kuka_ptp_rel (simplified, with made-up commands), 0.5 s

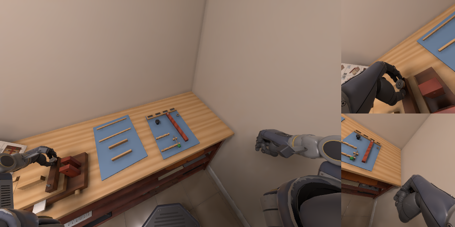R joints 106 42 -52 128 65 -105 -7, 304 -390 262, -1 0 -100, 100 1 -1, 0, tips 21 44 80, 17 48 124, 6 44 75, -10 40 66, -22 38 59. L joints 98 44 -63 86 43 -68 -4, 399 576 119, 0 -1 -100, -90 -44 0, 28, tips 16 -26 124, 24 -68 125, 6 -68 125, -10 -40 62, -21 -39 56. Torso joints 689. Base. Camera 112 -7 702, 70 -6 -72, -9 -100 0

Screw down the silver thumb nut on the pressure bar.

R: PTP_REL {A1 0.12, A2 -0.07, A3 0.00, A4 0.07, A5 0.03, A6 -0.03, A7 -0.07}
L: PTP_REL {A1 -4.79, A2 -3.47, A3 0.37, A4 4.16, A5 -20.96, A6 -6.59, A7 30.06}
L: GRIP(19.4)
L: SET_thumb({thumb_x -1.2, thumb_y -4.7, thumb_z 0.4})
L: SET_index({index_x 0.1, index_y 5.5, index_z 0.1})
L: SET_middle({middle_x 1.0, middle_y 4.0, middle_z 1.0})
L: SET_ring({ring_x 0.0, ring_y 0.0, ring_z 3.5})
L: SET_little({little_x -0.2, little_y 0.1, little_z 2.4})
